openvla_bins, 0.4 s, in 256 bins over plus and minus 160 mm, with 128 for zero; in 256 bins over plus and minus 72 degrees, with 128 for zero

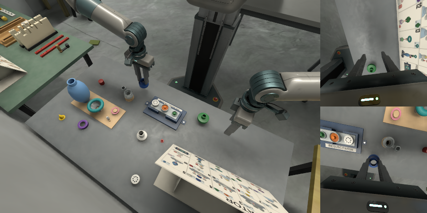R -89 -139 801, 2 51 86, -87 -41 27, 33. L 292 80 635, 2 52 86, -52 74 -43, 60. Base. Camera 713, -2 -52 -86

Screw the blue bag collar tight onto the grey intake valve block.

167 161 88 128 114 105 46 128 128 128 128 128 128 120 128 128 128
